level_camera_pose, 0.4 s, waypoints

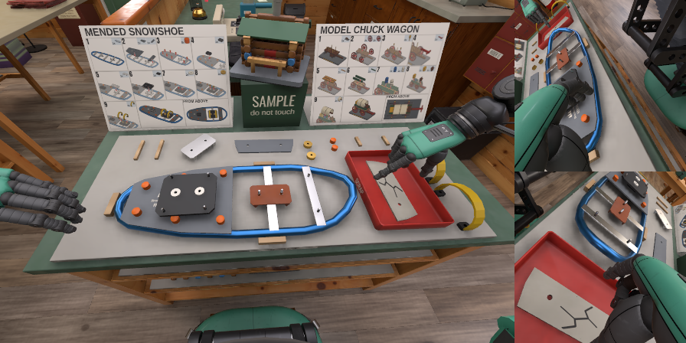R 353 383 302, 0 100 0, -100 0 -7, 72, tips 15 -12 123, 15 105 124, 6 44 75, -10 40 66, -21 39 59. L -374 318 132, 0 100 0, -100 0 -7, 96, tips 15 28 113, 21 -122 114, 4 -123 115, -13 -123 111, -29 -118 91. Base. Head -3 43. Camera 1276, 1 78 63, 100 -1 0
R588596326500600500400500493072t500500500i500500500m500500500r500500500l500500500 L406580283500600500400500493096t500500500i500500500m500500500r500500500l500500500 B500500500 E500500

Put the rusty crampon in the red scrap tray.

R569587323500600499403501526048t500515502i499481496 L407579283i500500499r500499500l500499499
